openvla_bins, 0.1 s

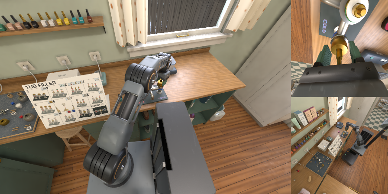R 114 -116 862, 0 62 79, -70 -56 44, 52. Base. Head -95 52. Camera 739, 0 -62 -79

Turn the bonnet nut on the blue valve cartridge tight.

128 128 128 127 127 127 88 128 128 128 128 128
